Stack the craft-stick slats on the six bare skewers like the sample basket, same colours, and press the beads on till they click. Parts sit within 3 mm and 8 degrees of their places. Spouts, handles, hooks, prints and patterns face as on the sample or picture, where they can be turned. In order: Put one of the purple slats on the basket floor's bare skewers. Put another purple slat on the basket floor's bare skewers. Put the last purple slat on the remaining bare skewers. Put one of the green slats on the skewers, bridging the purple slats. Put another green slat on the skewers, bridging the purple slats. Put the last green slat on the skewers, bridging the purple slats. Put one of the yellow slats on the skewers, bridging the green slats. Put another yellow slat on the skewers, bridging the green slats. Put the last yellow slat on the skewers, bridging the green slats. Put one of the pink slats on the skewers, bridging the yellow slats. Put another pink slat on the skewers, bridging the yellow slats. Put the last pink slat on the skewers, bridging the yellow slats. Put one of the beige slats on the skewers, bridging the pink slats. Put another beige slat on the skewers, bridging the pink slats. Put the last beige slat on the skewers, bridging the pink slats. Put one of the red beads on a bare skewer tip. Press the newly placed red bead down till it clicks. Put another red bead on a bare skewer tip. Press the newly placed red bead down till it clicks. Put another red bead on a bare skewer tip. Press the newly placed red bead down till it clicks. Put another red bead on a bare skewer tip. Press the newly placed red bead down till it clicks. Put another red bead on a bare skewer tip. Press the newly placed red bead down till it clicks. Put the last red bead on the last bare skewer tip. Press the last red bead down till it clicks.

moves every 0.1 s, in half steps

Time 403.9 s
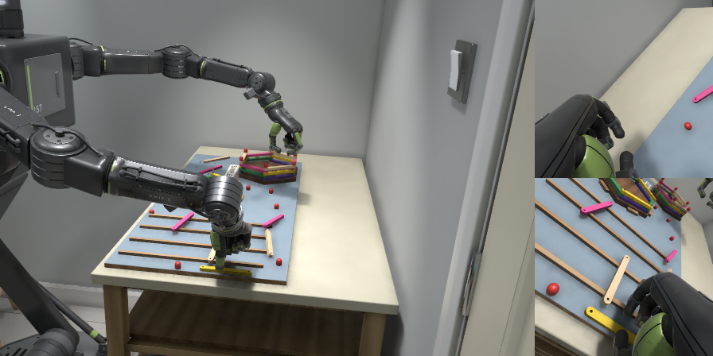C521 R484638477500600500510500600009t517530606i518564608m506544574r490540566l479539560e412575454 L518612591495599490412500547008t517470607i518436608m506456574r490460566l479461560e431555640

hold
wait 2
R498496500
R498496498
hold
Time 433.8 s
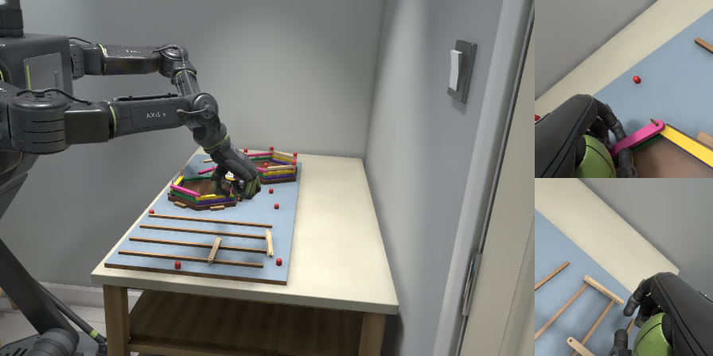C521 R487611499487599508599513507009t518530606i518564608m507544574r490540566l478539560e409559446 L484636582503600499400503505002t518466606i519443608m506456568r490459561l478459555e427555647

hold
Lt500499499i500502499
Lt500499500i500501500
L498496500t500501500i500499500e504492494
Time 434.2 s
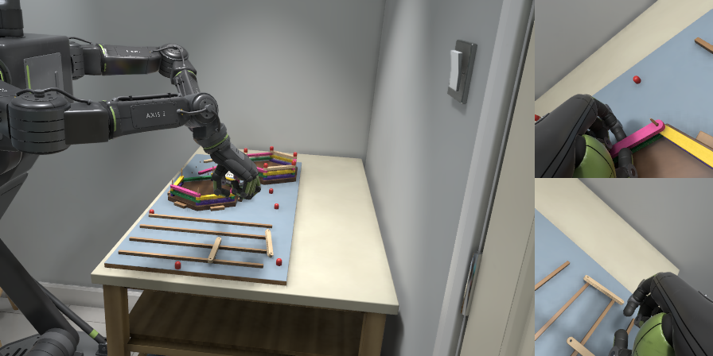C521 R487611499487599508599513507009t518530606i518564608m507544574r490540566l478539560e409559446 L484636582503600499400503505002t518466606i519443608m506456568r490459561l478459555e427555647

L498494500t500504500i500497500
L498492500t500505500i500495500
L496490500
L496482500t500501500i499496499m500500503r500500502l500500502
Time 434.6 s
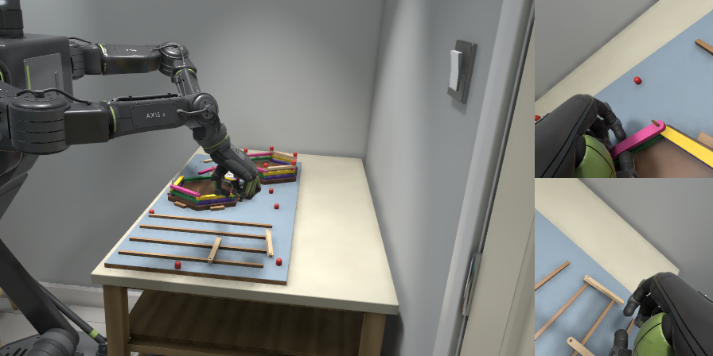C521 R487611499487599508599513507009t518530606i518564608m507544574r490540566l478539560e409559446 L484635582503600499400503505009t518471606i519438608m506456568r490459561l478459555e427553647

L498468500t500499500m500500505
L498456502m500500505
L493452511500504500500r500500502l500500502
L488456525502508500500m500500502
